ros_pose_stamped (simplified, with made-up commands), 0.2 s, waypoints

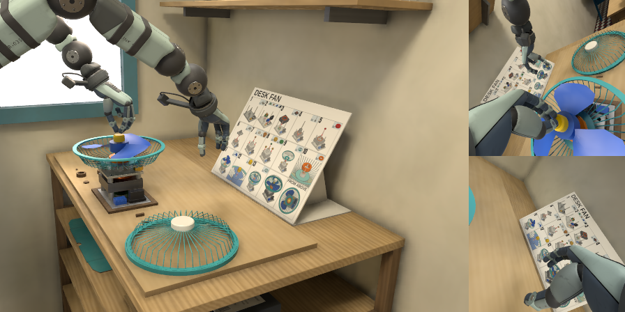R 618 -241 163, 0 0 -100, 91 41 0, 59, tips 12 3 104, 20 75 105, 5 75 105, -8 34 55. L 439 -78 193, 0 0 -100, -86 50 0, 0, tips 13 -34 103, 19 -45 105, 5 -47 104, -8 -34 55. Base. Camera 119 -1154 469, 50 81 -30, 86 -52 4
right_pose: {position: {x: 0.6181, y: -0.2407, z: 0.1634}, orientation: {x: -0.542, y: -0.840, z: 0.002, w: 0.000}}
right_gripper: {position: 0.0591}
right_thumb: {thumb_x: 0.0124, thumb_y: 0.0033, thumb_z: 0.1044}
right_index: {index_x: 0.0202, index_y: 0.0750, index_z: 0.1054}
right_middle: {middle_x: 0.0055, middle_y: 0.0750, middle_z: 0.1055}
right_ring: {ring_x: -0.0084, ring_y: 0.0340, ring_z: 0.0551}
left_pose: {position: {x: 0.4390, y: -0.0778, z: 0.1932}, orientation: {x: 0.498, y: -0.867, z: 0.001, w: 0.001}}
left_gripper: {position: 0.0000}
left_thumb: {thumb_x: 0.0130, thumb_y: -0.0336, thumb_z: 0.1034}
left_index: {index_x: 0.0195, index_y: -0.0449, index_z: 0.1047}
left_middle: {middle_x: 0.0054, middle_y: -0.0470, middle_z: 0.1045}
left_ring: {ring_x: -0.0082, ring_y: -0.0338, ring_z: 0.0550}
base: {forward: 0.0000, left: 0.0000, turn_left: 0.000}

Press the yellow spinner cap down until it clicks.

right_pose: {position: {x: 0.6181, y: -0.2407, z: 0.1634}, orientation: {x: -0.542, y: -0.841, z: 0.002, w: 0.000}}
right_thumb: {thumb_x: 0.0123, thumb_y: 0.0036, thumb_z: 0.1044}
right_index: {index_x: 0.0202, index_y: 0.0748, index_z: 0.1054}
right_middle: {middle_x: 0.0053, middle_y: 0.0751, middle_z: 0.1054}
right_ring: {ring_x: -0.0083, ring_y: 0.0340, ring_z: 0.0552}
left_pose: {position: {x: 0.4387, y: -0.0774, z: 0.1885}, orientation: {x: 0.498, y: -0.867, z: 0.001, w: 0.001}}
left_gripper: {position: 0.0027}
left_thumb: {thumb_x: 0.0125, thumb_y: -0.0312, thumb_z: 0.1047}
left_index: {index_x: 0.0200, index_y: -0.0465, index_z: 0.1057}
left_middle: {middle_x: 0.0054, middle_y: -0.0467, middle_z: 0.1054}
left_ring: {ring_x: -0.0082, ring_y: -0.0338, ring_z: 0.0563}
base: {forward: 0.0000, left: -0.0001, turn_left: 0.000}
